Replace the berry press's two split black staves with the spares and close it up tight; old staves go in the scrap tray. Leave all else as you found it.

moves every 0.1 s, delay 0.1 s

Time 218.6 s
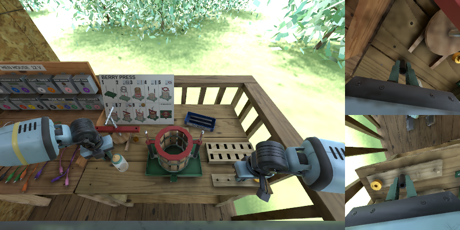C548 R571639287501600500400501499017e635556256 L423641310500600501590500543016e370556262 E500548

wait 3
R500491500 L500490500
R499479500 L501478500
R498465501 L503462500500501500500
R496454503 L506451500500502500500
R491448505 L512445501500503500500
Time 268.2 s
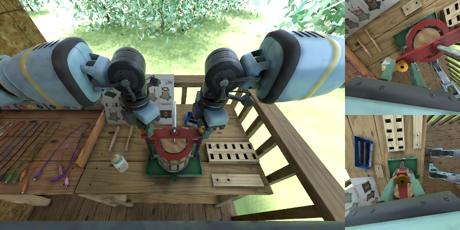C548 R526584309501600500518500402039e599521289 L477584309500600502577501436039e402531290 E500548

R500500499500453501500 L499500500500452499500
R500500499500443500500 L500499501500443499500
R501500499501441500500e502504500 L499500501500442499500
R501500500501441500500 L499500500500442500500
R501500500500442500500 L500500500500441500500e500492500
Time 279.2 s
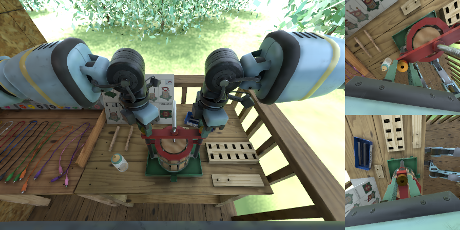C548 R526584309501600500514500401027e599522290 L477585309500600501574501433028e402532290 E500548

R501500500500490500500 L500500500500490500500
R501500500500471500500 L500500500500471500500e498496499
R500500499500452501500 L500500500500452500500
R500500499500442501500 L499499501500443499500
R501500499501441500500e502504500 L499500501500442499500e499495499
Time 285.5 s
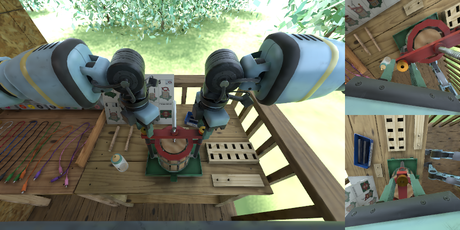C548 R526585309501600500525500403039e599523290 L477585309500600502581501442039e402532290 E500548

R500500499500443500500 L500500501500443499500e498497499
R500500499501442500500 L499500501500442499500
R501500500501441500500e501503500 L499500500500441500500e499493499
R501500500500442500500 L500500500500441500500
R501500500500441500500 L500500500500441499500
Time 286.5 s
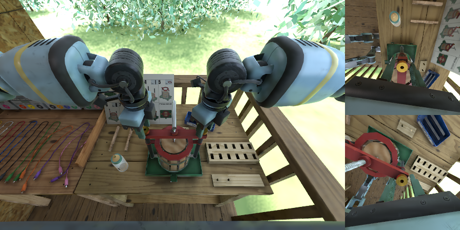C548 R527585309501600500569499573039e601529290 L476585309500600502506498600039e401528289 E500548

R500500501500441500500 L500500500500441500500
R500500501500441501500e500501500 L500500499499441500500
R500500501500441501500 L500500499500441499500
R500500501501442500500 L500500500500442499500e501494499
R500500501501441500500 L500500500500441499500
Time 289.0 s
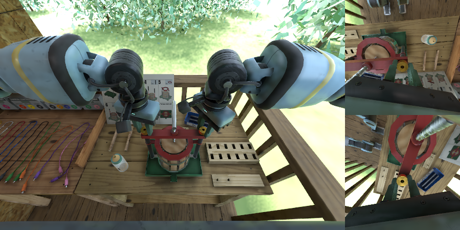C548 R527585309500600501456499590026e601532290 L477585309502600501408501539028e401525289 E500548

R501500499498557500500e500495500 L498500500501559502500e500503502
R501500499498557500500 L498500500501560501500
R500500499498558500500 L499500500500560501500
R500500499498559500500e499496500 L499500501501559502500
R500500499499560501500 L500500501501559501500e502501501
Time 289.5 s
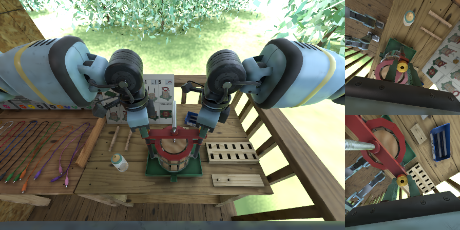C548 R527585309501600501551499586027e601530290 L477585309501600501485499599027e401528289 E500548

R499500500500561500500 L500500501501560501500
R499500500499556500500 L500500500501556501500
R500500500499536500500 L501500500501536501500
R500500500499516500500 L501500499501515501500
hold
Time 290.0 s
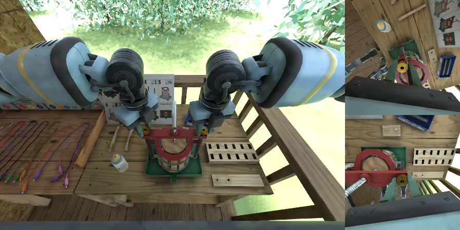C548 R526585309501600500598499522027e601528290 L477585309500600501561499579027e401530289 E500548

hold
R500500500500527500500e499496499 L501501499500527500500
R500500500500550500500 L501501499500550500500
R500500501500559500500e500494499 L501501499500560500500
R500500501500560500500 L501501499501561500500
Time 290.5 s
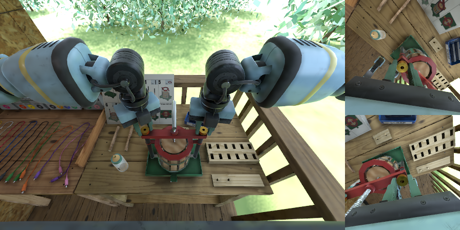C548 R526585309501600500597499477028e600527290 L477585309500600501589499546029e401530290 E500548

R500500501500559500500e499493499 L500500499501560500500e501500500
R500500501499556500500 L500500499501556501500
R500500500499537500500 L500500499501537500500
R500500500500516500500 L499500499500516500500
L499500500500505500500
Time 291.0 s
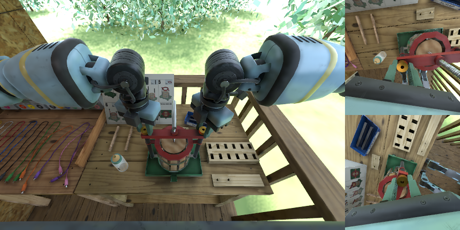C548 R526585309501600500550500413027e600525290 L477585309501600502594500466028e402531290 E500548

hold
R500500500500501500515 L499500500500501500515
hold
hold
hold
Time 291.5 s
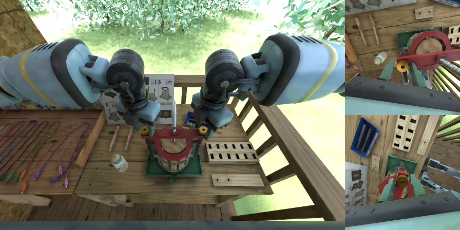C548 R526585309501600500548500412042e600525290 L477585309500600502593500464043e401532290 E500548

R500498500 L501499500
R500490500 L500490500
R501478499 L499479499500499500500
R505462496 L497464497
R509451492e508474488 L493453492
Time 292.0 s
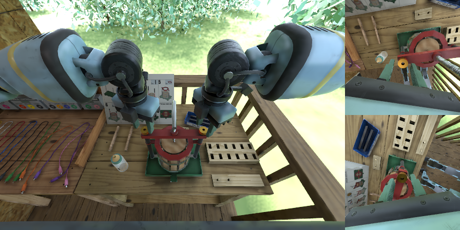C548 R526579309501600500548500412042e600523289 L477579308500600502593500464043e401529289 E500548

R517449483 L484449483
R524456475 L476455475
R526473474 L473471474e475483480
R522490477 L477488477e478492483
R515505485 L484504485
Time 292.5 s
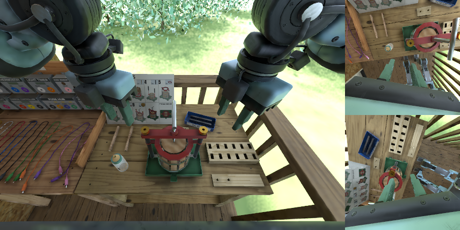C548 R537558298500600501548500412042e610512280 L466558298501600502593500464043e393519282 E500548

R507513493 L492513493
R503512498 L497512498
hold
hold
hold
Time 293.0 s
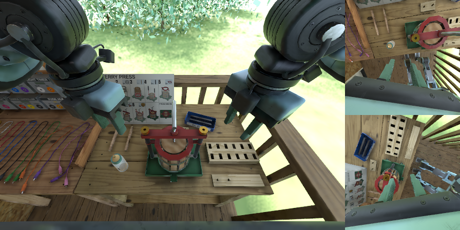C548 R540561295501600500548500412042e614514277 L463561295500600502593500464043e388520279 E500548

hold
hold
hold
hold
hold
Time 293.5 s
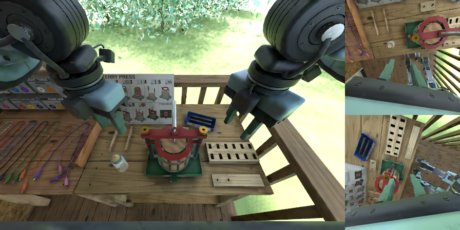C548 R540561295501600500548500412042e614514277 L463561295500600502593500464043e388520279 E500548

hold
hold
hold
hold
hold
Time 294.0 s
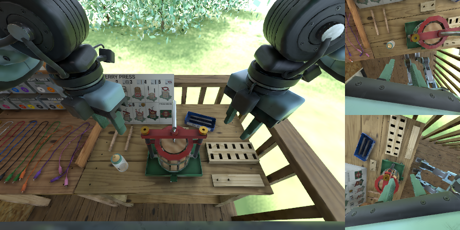C548 R540561295501600500548500412042e614514277 L463561295500600502593500464043e388520279 E500548

done
